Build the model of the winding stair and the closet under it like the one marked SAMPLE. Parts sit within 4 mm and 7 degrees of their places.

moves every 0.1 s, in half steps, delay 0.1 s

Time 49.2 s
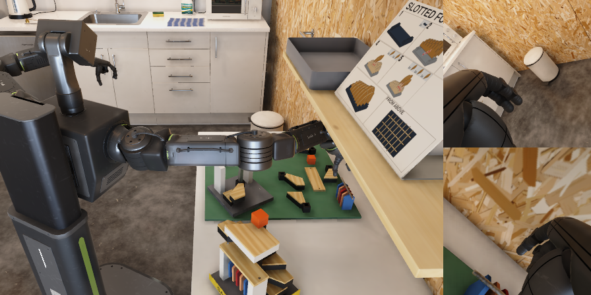C532 R607672490507600497600493505042t513502605i513577605m505537563r492534556l482533550e522621443 L376639611509599511435514425060t513497605i520425605m505424605r491467556l482468550e295611548

R497516501500502500500t500505500i500494500
R499536502
R499554502i500494500
R499562502t499500500i500498500
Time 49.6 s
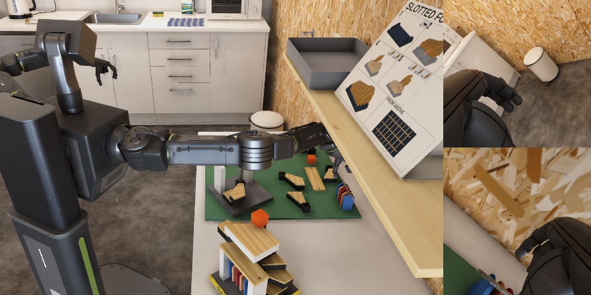C532 R607675491507600496600493504035t513506605i513572605m505537563r492534556l482533550e522621444 L376639611509599511435514425060t513497605i520425605m505424605r491467556l482468550e295611548

R497556501t500507500i500491500m500500499r500500499l500500499
R496546498t500501500i499500500m500500499l500500499
R496528498t501503500i500497500
Rt500498500i500504500m500500501l500500501
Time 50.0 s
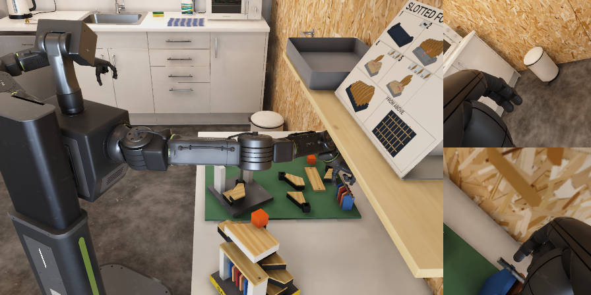C532 R607685491507600496600493504030t513510605i513567605m505537562r492534555l482533549e522624446 L376639611509599511435514425060t513497605i520425605m505424605r491467556l482468550e295611548

Rt500499500m500500501r500500501l500500501
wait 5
R497496501
hold
hold
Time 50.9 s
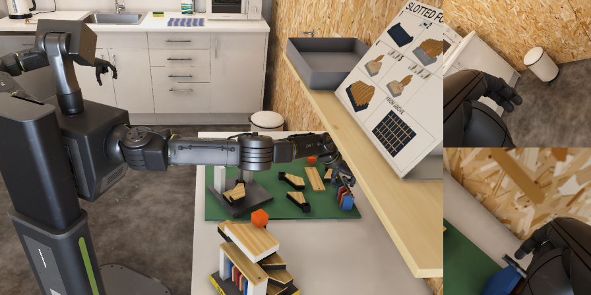C532 R607686491507600496600493504032t513509605i513570605m505537563r492534556l482533550e522625446 L376639611509599511435514425060t513497605i520425605m505424605r491467556l482468550e295611548

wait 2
Rt500505500i500495500
hold
Rt500505500i500495500
Rt500504500i500495500
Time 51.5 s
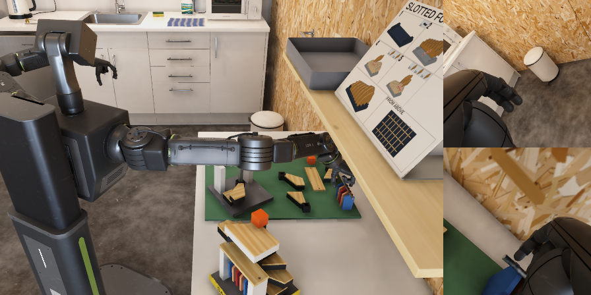C532 R607686491507600496600493504027t513512605i513566605m505537563r492534556l482533550e522625446 L376639611509599511435514425060t513497605i520425605m505424605r491467556l482468550e295611548

Rt500504500i500495500
Rt500504500i500495500
Rt500504500i500495500
Rt500504499r500500499
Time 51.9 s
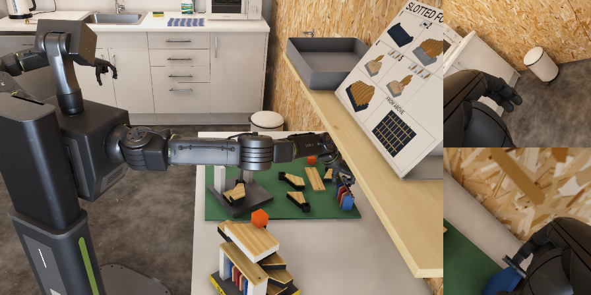C532 R607686491507600496600493504021t513516605i513561606m505537563r492534556l482533550e522625446 L376639611509599511435514425060t513497605i520425605m505424605r491467556l482468550e295611548

Rt501513497i502488497m500500498r500500498l500500498
Rt502521494i503480494m500500497r500500497l501500498
Rt502522494i503479493
Rt501523494i502478493m500500497r500500498l501500498
Rm500500497r500500498
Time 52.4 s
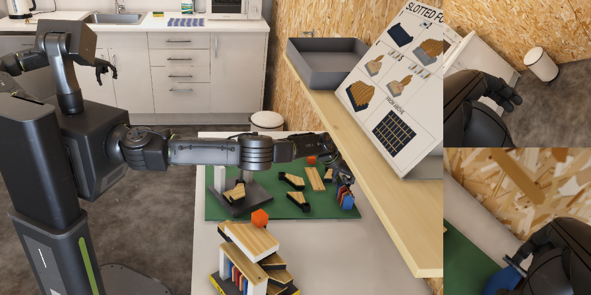C532 R607686491507600496600493504018t513517604i514560605m505537560r492534553l483533548e522625446 L376639611509599511435514425060t513497605i520425605m505424605r491467556l482468550e295611548

Rt502523494r500500498l500500498
Rm500500497r500500498l500500498
hold
Rm500500498r500500498l500500498
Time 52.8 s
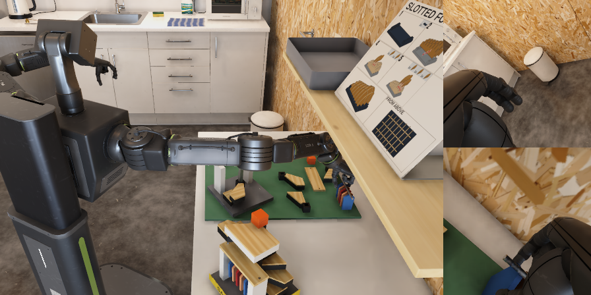C532 R607686491507600496600493504018t513517604i512560605m505537556r492534551l482533546e522625446 L376639611509599511435514425060t513497605i520425605m505424605r491467556l482468550e295611548

Rm500500498r500500498
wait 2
R498480499m500501499r500501499l500501499
R493460501
R472444518500490500500
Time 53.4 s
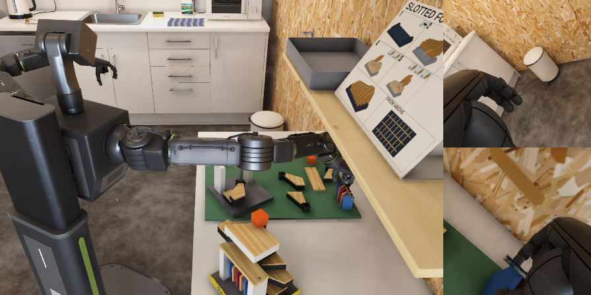C532 R607684491507600496600493504019t513517604i512560605m505537554r492534548l482534544e522625446 L376639611509599511435514425060t513497605i520425605m505424605r491467556l482468550e295611548

R444438536500480500500
R417442556500468500500t501523493m500500499r499501499l500501499
R401448566498460499500
R390456575497456501500
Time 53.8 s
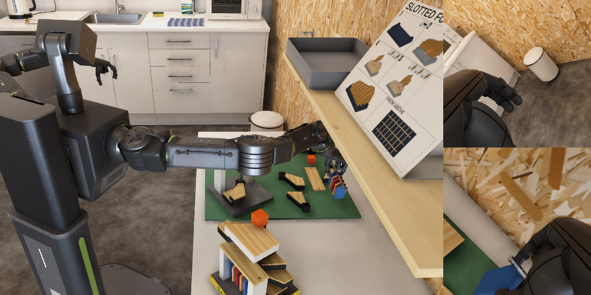C532 R598675497508600497599493515019t513517604i512560605m505538553r492535548l482535543e522623440 L376639611509599511435514425060t513497605i520425605m505424605r491467556l482468550e295611548

R387458577497456501500
R385460577497456501500
R383460576497456501500
R383460576497454501500
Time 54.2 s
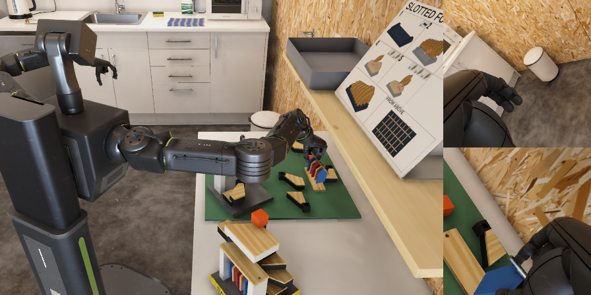C532 R580669509509600497592493538019t513518604i512560605m505538552r491535547l482535543e520623434 L376639611509599511435514425060t513497605i520425605m505424605r491467556l482468550e295611548

R382460573497454501500
R378460567497454501500
R374460558497454501500e497484501
R369460545497452501500e499488497
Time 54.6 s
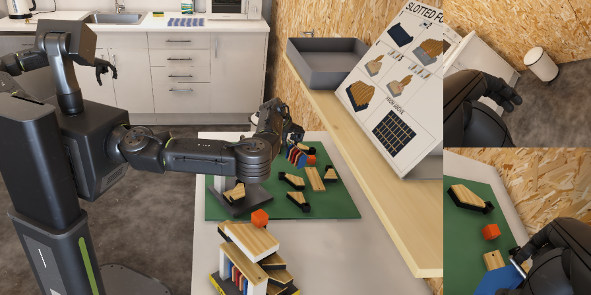C532 R561663520510599498580494560019t513518604i512560605m505538552r491535547l482535543e520622433 L376639611509599511435514425060t513497605i520425605m505424605r491467556l482468550e295611548

R365458534497452501500
R363460520497454501500t500522494i504478493r500501500
R362460513498454499500
R361462506498454499500
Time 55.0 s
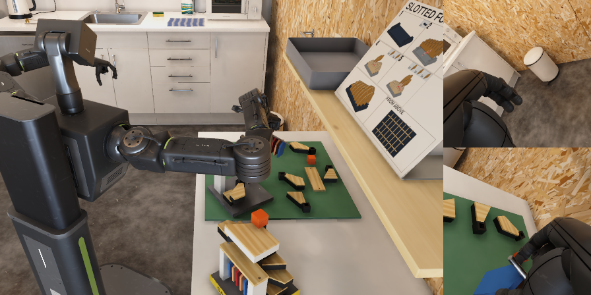C532 R540656526511599499562494579019t513518604i513560605m505538552r491536547l482535543e520621432 L376639611509599511435514425060t513497605i520425605m505424605r491467556l482468550e295611548

R361462504498454499500
R360462503497454501500
R361462504497456501500
R362462502497456501500
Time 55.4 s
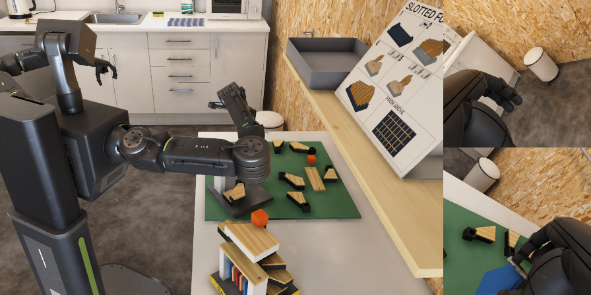C532 R518650526512599501540494591019t511518604i514560605m505538552r491536547l482535543e520620431 L376639611509599511435514425060t513497605i520425605m505424605r491467556l482468550e295611548

R369464503498458499500e503468526
R387470501498464499500t503522494
R414478500498472499500
R448488498499482502500
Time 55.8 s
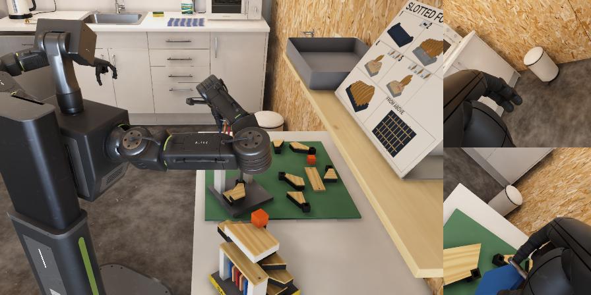C532 R500645526513599503521494598019t511518604i514560605m505538552r491536547l482535543e520616434 L376639611509599511435514425060t513497605i520425605m505424605r491467556l482468550e295611548

R474492499
hold
hold
Rt503523494
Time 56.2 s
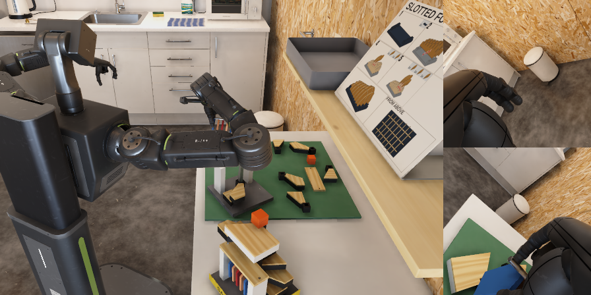C532 R493643526513599504513495599019t512518604i514560605m505538552r491536547l482535543e520614436 L376639611509599511435514425060t513497605i520425605m505424605r491467556l482468550e295611548

hold
hold
hold
R501500498
hold
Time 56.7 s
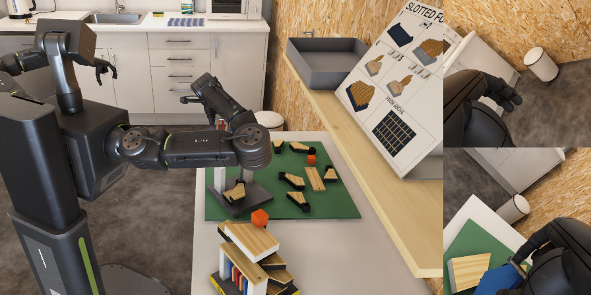C532 R493643526512599504513495599019t512517605i514560605m505538552r491536547l482535543e520614436 L376639611509599511435514425060t513497605i520425605m505424605r491467556l482468550e295611548

Rt504523493
R499500497
hold
hold
R499496497 L499496497
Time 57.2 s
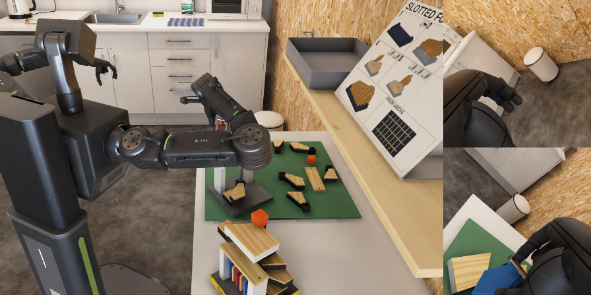C532 R493643526512599504513495599019t514518604i513560605m505538552r491536547l482535543e520615436 L376639611509599511435514425060t513497605i520425605m505424605r491467556l482468550e295611548

R499488497e499488502 L499488497e502490501
R499476497e499474502 L499476497e502478501
R499462497e499460502 L499462497e502462501
R499448497t500522494e501450503 L499450497e502452501
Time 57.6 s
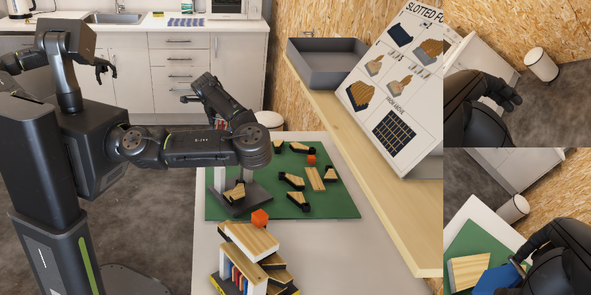C532 R493642526512599503513495599018t515518604i513560605m505538552r491536547l482535543e520613436 L376637611509599511435514425060t513497605i520425605m505424605r491467556l482468550e295609548

R499438497e500442504 L499438497e502442501
R501430498e500438504 L499430497e504438502
R501432498e500438504 L500432500e504438502
R501438498e501440503 L501436498e502440501
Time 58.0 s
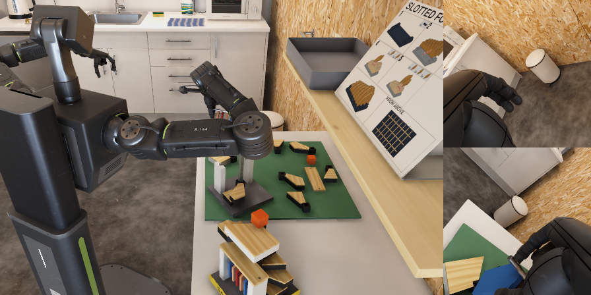C532 R493633526512599503513495599019t513518605i513560605m505538552r491536547l482535543e520605436 L376628611509599511435514425060t513497605i520425605m505424605r491467556l482468550e295601548

R499438497e501438503 L499438497e502440501
R499440497e501438503 L499438497e502440501
R499438497e501438503 L499440497e500438500
R499438497e501438503 L499438497e502438501
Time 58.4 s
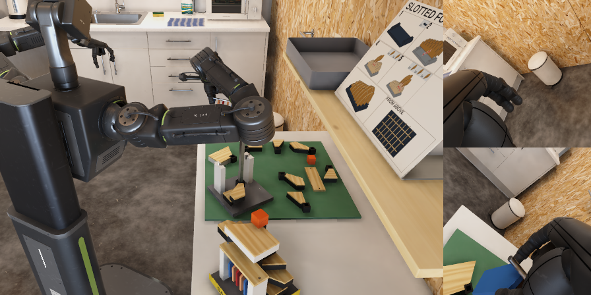C532 R493623526512599503513495599019t513518605i513560605m505538552r491536547l482535543e520595436 L376618611509599511435514425060t513497605i520425605m505424605r491467556l482468550e295591548

R499438497e501438503 L499438497e502438501
R499436497e501436503 L499436497e502438501
R499436497e501436503 L498436499e502438501
R499438497e501436503 L498438499e502438501
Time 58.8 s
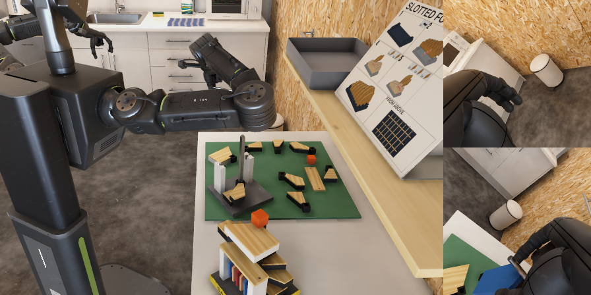C532 R493613526512599503513495599019t513518605i513560605m505538552r491536547l482535543e520585436 L376608611509599511435514425060t513497605i520425605m505424605r491467556l482468550e295581548

R501438498e501438503 L499438497e502438501
R500438500e501438503 L499438497e502438501
R501440498e501440503 L499440497e502438501
R499446497e501440503 L499446497e500440500
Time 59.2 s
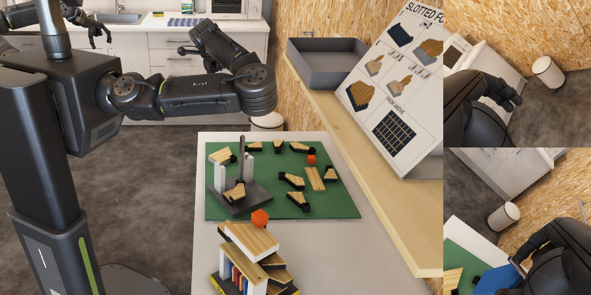C532 R493603526512599503513495599019t513518605i513560605m505538552r491536547l482535543e520575436 L376598611509599511435514425060t513497605i520425605m505424605r491467556l482468550e295571548

R499456497t502523493e500446500 L499454497e500446500
R499468497e500458500 L499466497e500460500
R499480497e499476502
hold
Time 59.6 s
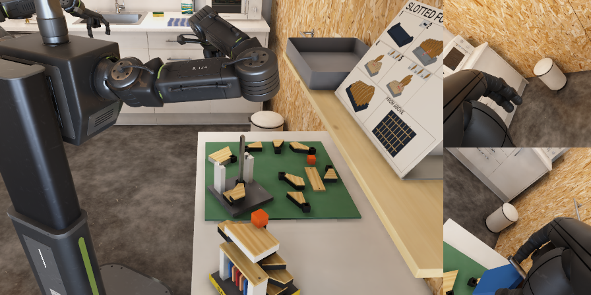C532 R493595526512599504513495599019t513518604i513560605m505538552r491536547l482535543e520566436 L376590611509599511435514425060t513497605i520425605m505424605r491467556l482468550e295562548

hold
hold
R501512489500494500500
R504530478498486499500
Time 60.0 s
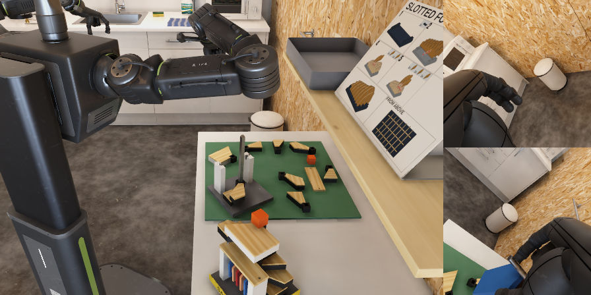C532 R493594526512599503513495599018t513518604i513560605m505538552r491536547l482535543e520565436 L376590612509599511435514425060t513497605i520425605m505424605r491467556l482468550e295562548

R510558460498476499500
R516580446499466497500
R521598435499460497500
R522608429499456497500
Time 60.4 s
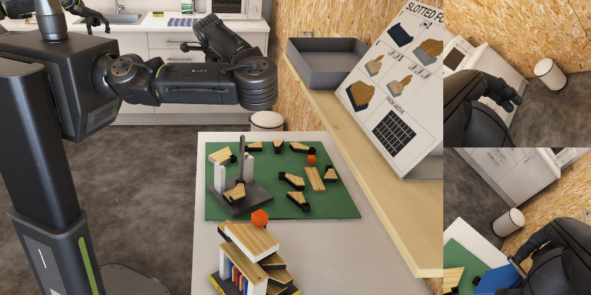C532 R495602522512599504502496600018t513518604i513560605m505538552r491536547l482535543e519572428 L376589612509599511435514425060t513497605i520425605m505424605r491467556l482468550e295562548

R522610429499456497500
R520612428499456497500e446558413
R522612429499456497500e446546422
R522610429500456496500e448538436
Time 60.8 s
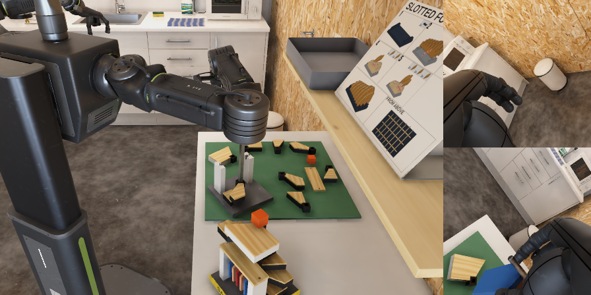C532 R499620511512599507478496597018t513518604i513560605m505538552r491536547l482535543e512583412 L376589611509599511435514425060t513497605i520425605m505424605r491467556l482468550e295561548

R521608430500456496500e456524448
R520604434500458496500e465516462
R515590449499468497500e481504478
R509570467499478497500e496492494
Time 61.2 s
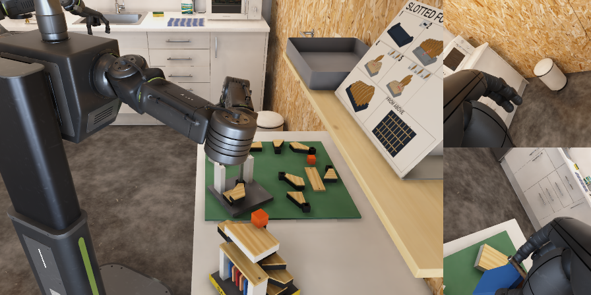C532 R503638500512599510455497589018t513518604i513560605m505538552r491536547l482535543e504588403 L376589611509599511435514425060t513497605i520425605m505424605r491467556l482468550e295561548

R506542483e505484503
hold
hold
R499500497500500500500
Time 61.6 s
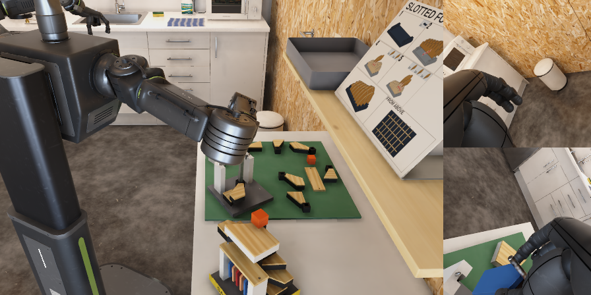C532 R504647496512599511447497584018t513518604i513560605m505538552r491536547l482535543e504587402 L376589611509599511435514425060t513497605i520425605m505424605r491467556l482468550e295561548

hold
R498498499
R498506499502502501500
R498520499504504500500t503522494e505490504
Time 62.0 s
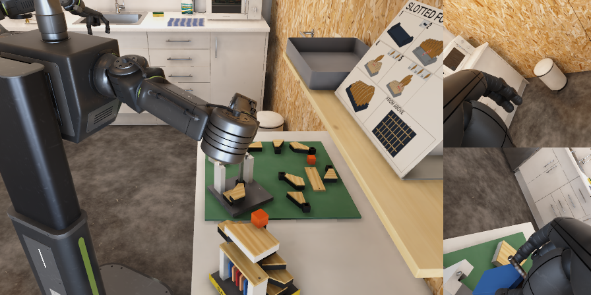C532 R504647496512599511447497584018t513518604i513560605m505538552r491536547l482535543e504586402 L376589611509599511435514425060t513497605i520425605m505424605r491467556l482468550e295561548

R498542499506504501500e513480510
R498560499e524474524
R498570499502502501500e533474538
R499572497e536476546
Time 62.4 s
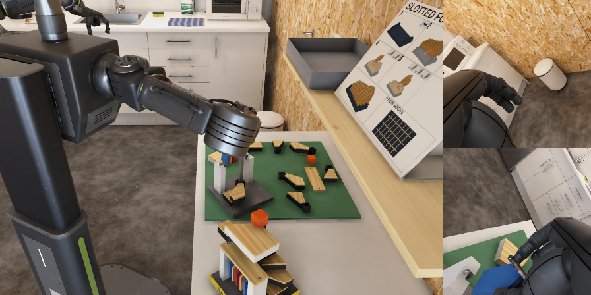C532 R504654496511598513448495585019t515517605i513560605m505538552r491536547l482535543e505584403 L376589611509599511435514425060t513497605i520425605m505424605r491467556l482468550e295561548

R499564497499500502500e534482545
R499554497
R499538497
hold
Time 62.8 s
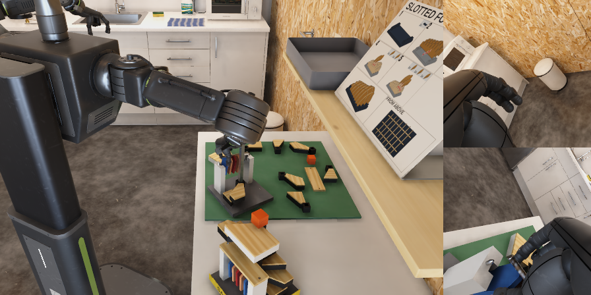C532 R504665496511599513448495585019t515517605i513560605m505538552r491536547l482535543e511581410 L376589611509599511435514425060t513497605i520425605m505424605r491467556l482468550e295562548

hold
hold
Rt500523493
R498498499
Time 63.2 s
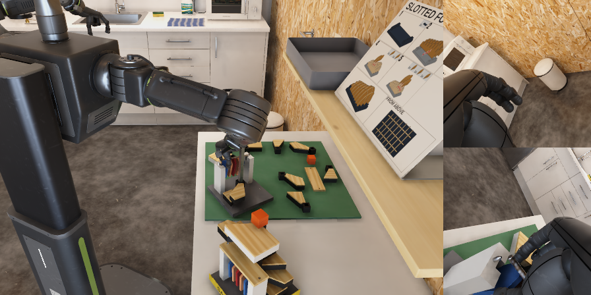C532 R504667496511599513448495585019t515517605i513560605m505538552r491536547l482535543e512581412 L376589611509599511435514425060t513497605i520425605m505424605r491467556l482468550e295562548

hold
hold
hold
hold
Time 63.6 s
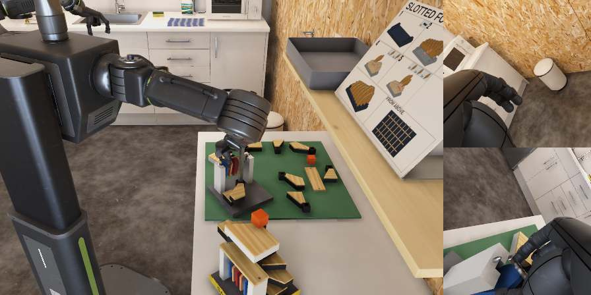C532 R504667496511599512448495585019t514518604i513560605m505538552r491536547l482535543e512581412 L376589611509599511435514425060t513497605i520425605m505424605r491467556l482468550e295562548

R498506499501500498500
R500512500
R500518500
R501518498501500498500
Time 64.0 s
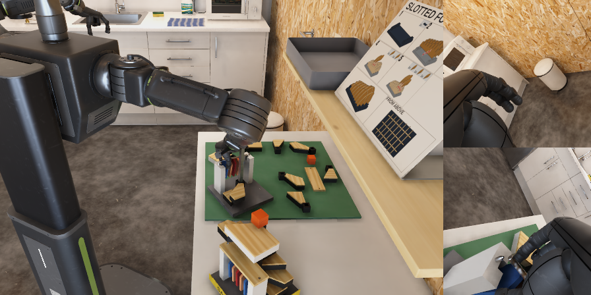C532 R504668496511599513448495585019t513518604i513560605m505538552r491536547l482535543e512581413 L376589611509599511435514425060t513497605i520425605m505424605r491467556l482468550e295562548

R501516498
R503514499501500498500e510498516
R503514499503500495500e510496516
R503514499504500491500e508496515
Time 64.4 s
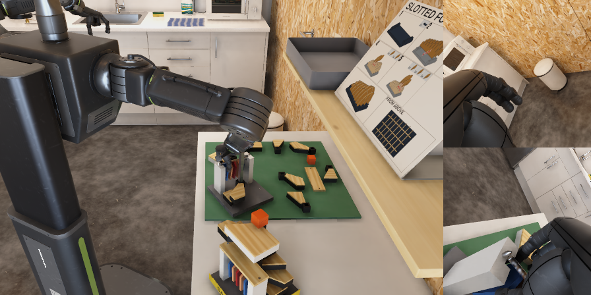C532 R505671496512598513448495585019t513518604i513560605m505538552r491536547l482535543e513581415 L376589611509599511435514425060t513497605i520425605m505424605r491467556l482468550e295562548

R501516498506500487500
R498514499509500486500
R496508498508500488500
hold
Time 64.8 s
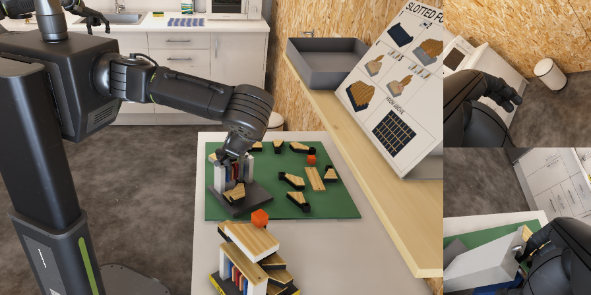C532 R505674497518597516448496585018t513518604i513560605m505538552r491536547l482535543e514581417 L376589611509599511435514425060t513497605i520425605m505424605r491467556l482468550e295561548

R498500499
hold
hold
hold
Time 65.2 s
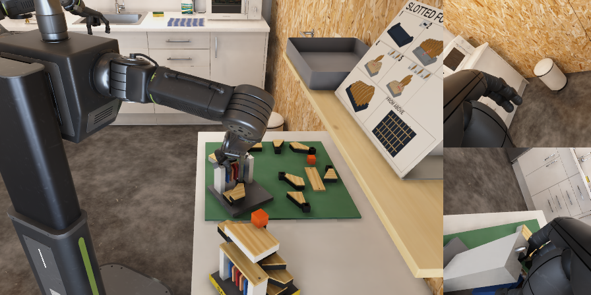C532 R505674497520596518448495585018t513518604i513560605m505538552r491536547l482535543e514581417 L376589611509599511435514425060t513497605i520425605m505424605r491467556l482468550e295561548

hold
Rt501511498i501488498
R499500497t499500500i500499500
Rt500499500i500501500
Rt500499500i500501500
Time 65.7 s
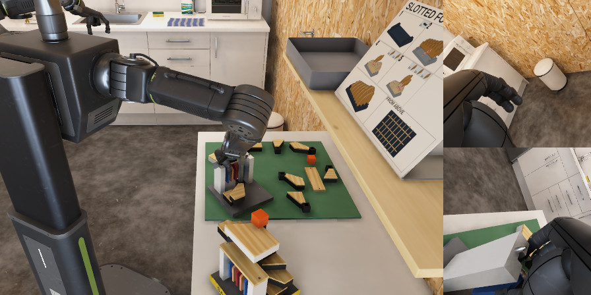C532 R505674497520596518448495585020t513517605i513561606m505538552r491536547l482535543e514581417 L376589611509599511435514425060t513497605i520425605m505424605r491467556l482468550e295561548

R498486499t500499500i500502500
R498470499t500498500i500502500
R497454501t500494500i500506500m500499504r500498502l500499503
R496446505t500496500i500504500m500499505r500499503
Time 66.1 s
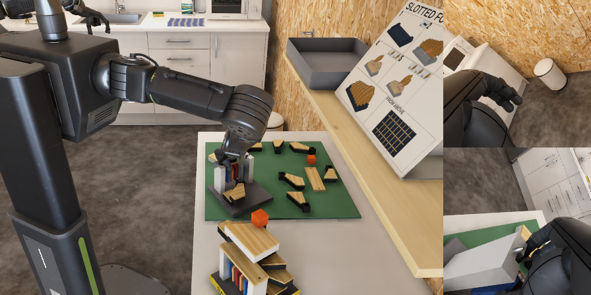C532 R505672497520596518448495585023t513515605i513563606m505538552r491536547l482535543e514580416 L376589611509599511435514425060t513497605i520425605m505424605r491467556l482468550e295561548

R491438515m500500505r500498506l501499505
R485434524m500500505
R483438527i499500500m500500505r500500503l500500502
R485448524t499501500r500500502l500500501
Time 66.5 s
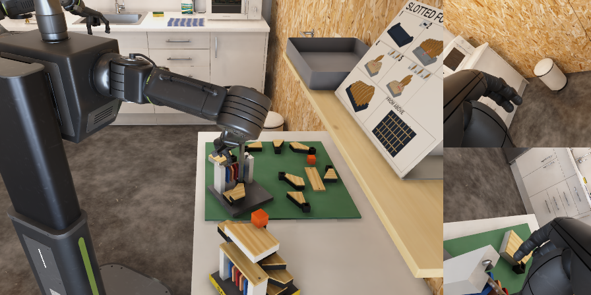C532 R504663499520596518448495585028t513511605i513567606m505537558r491534553l482534547e511579412 L376589611509599511435514425060t513497605i520425605m505424605r491467556l482468550e295561548

R491466515r500500502l500500501
Rm500500501
R496494503l500500501
hold
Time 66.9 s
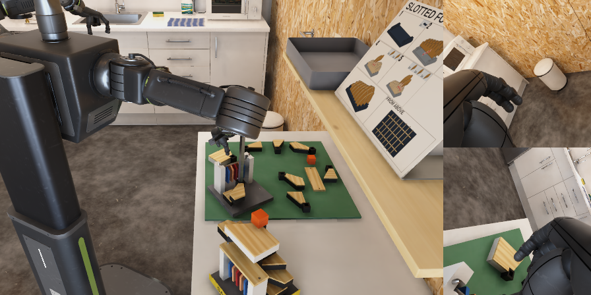C532 R502656502520596518448496585028t512512605i512567606m505537562r492534555l482534549e511578411 L376589611509599511435514425060t513497605i520425605m505424605r491467556l482468550e295561548

hold
hold
hold
hold
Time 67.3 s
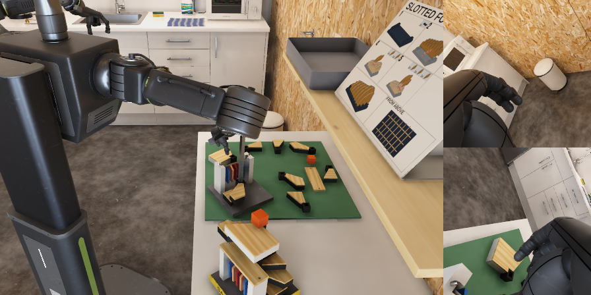C532 R502656502520596518448495585027t512512605i512567606m505537562r491534555l482534549e511578411 L376589611509599511435514425060t513497605i520425605m505424605r491467556l482468550e295561548

R500484504498508504500t500499500i500501500
R503464512497516505500t500493500i500506500
R505440522496528509500t500488500i500512500
R508424530496536509500t500486500i500514500
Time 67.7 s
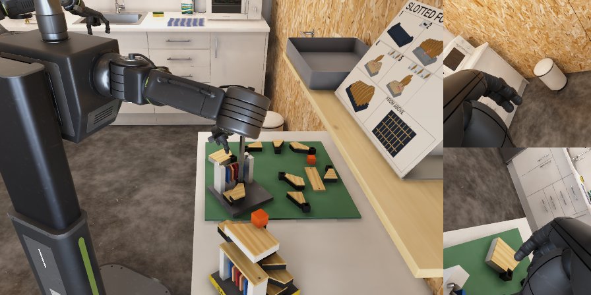C532 R502654503519597516451495587030t512510605i512569606m505537562r491534555l482534549e511578411 L376589611509599511435514425060t513497605i520425605m505424605r491467556l482468550e295561548

R508414535495542511500
R511410538494544513500
R511408538496544514500
R511406538496546514500
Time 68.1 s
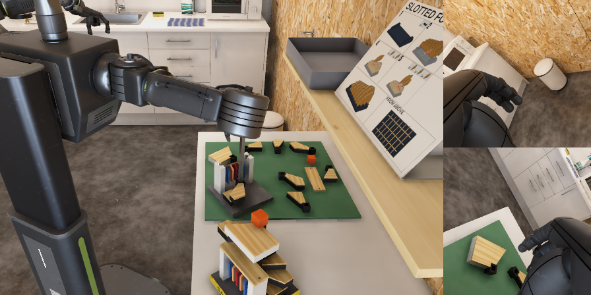C532 R503642508516598509470496595050t512497605i512583606m505537562r491534555l482534549e511578411 L376589611509599511435514425060t513497605i520425605m505424605r491467556l482468550e295561548

R510406536499546513500
R510408536499546513500
R510408536500544513500
R510410536500544513500
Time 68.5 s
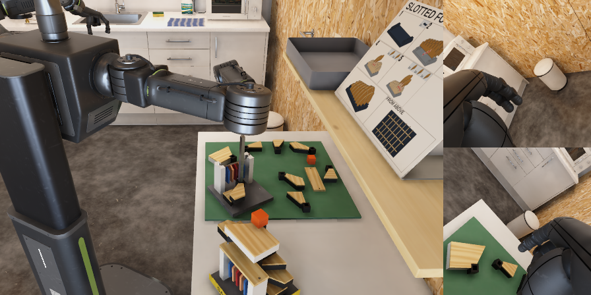C532 R505627514510599504496497600051t512496605i512583606m505537562r491534555l482534549e514578416 L376589611509599511435514425060t513497605i520425605m505424605r491467556l482468550e295561548

R508420530501538512500
R507436523502532510500
R503460512
R502478505501510503500
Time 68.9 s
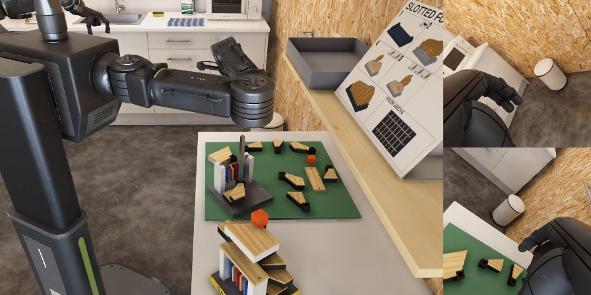C532 R506614520504600502518497598051t512496605i512583606m505537562r491534555l482534549e517576422 L376589612509599511435514425060t513497605i520425605m505424605r491467556l482468550e295561548

R500492500
hold
hold
hold
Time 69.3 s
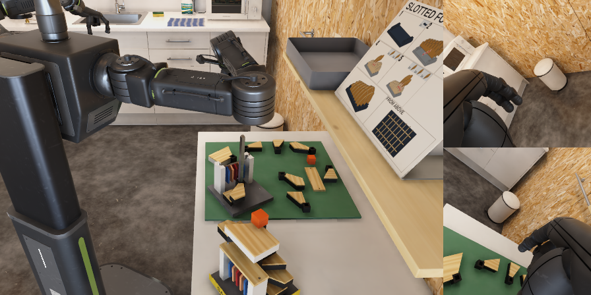C532 R506611521503600502523497597051t512496605i512583606m505537562r491534555l482534549e517576424 L376589611509599511435514425060t513497605i520425605m505424605r491467556l482468550e295561548

L499500497
R499506497e501508503 L499506497e502506501
R499518497e501520503 L499518497e502518501
R499532497e501534503 L499530497e502532501
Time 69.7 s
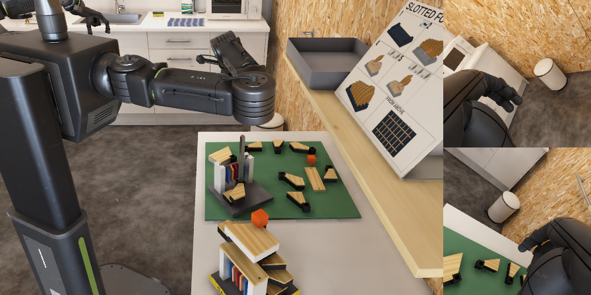C532 R506611521503600502523497597051t512496605i512583606m505537562r491534555l482534549e517576424 L376590611509599511435514425060t513497605i520425605m505424605r491467556l482468550e295561548

R499544497e501546503 L501544498e502544501
R498556499e501554503 L500556500e502554501
R498568499e500558500 L498568499e499562502
R498566499e500558500 L498566499e500560500
